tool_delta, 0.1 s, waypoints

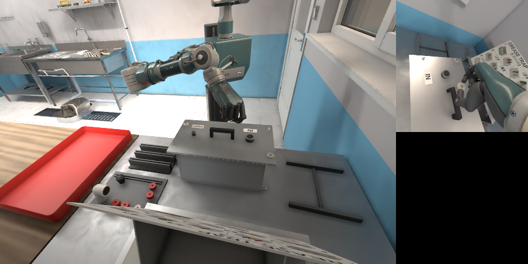R 88 346 534, 1 100 -1, 57 -2 -82, 10, tips 18 29 107, 18 63 108, 6 45 64, -10 42 58, -22 42 52. Base. Camera 587, -5 58 81, 100 9 0

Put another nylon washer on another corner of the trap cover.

R574529494500500499490t500503498i501495498m500500500r500500500l501499500 B500499500
